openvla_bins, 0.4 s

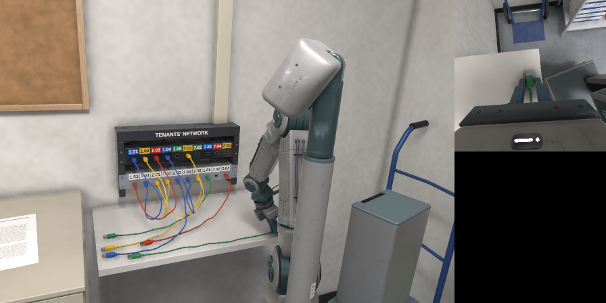R 175 285 1290, 35 84 42, 37 29 -88, 22. Base. Camera 660, 5 -95 -30

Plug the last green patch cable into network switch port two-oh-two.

128 129 128 128 128 128 0 128 128 128
